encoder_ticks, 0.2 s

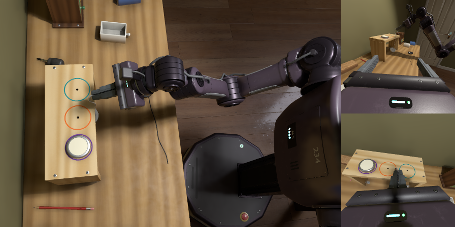R joints 30 0 -16 109 11 -84 -14, 649 -112 246, 81 10 -58, 26 -95 19, 2. L joints -26 47 36 115 -60 40 -139, 429 271 192, 47 -88 -7, -88 -47 2, 110. Torso joints 682. Camera 574 163 988, -15 -31 -94, -99 -3 17
2393,2043,1864,3291,2176,1088,1886,2,1753,2587,2455,3351,1364,2504,464,110,682

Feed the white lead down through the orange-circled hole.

2383,2036,1841,3281,2220,1171,1941,3,1754,2587,2455,3351,1364,2504,464,110,682
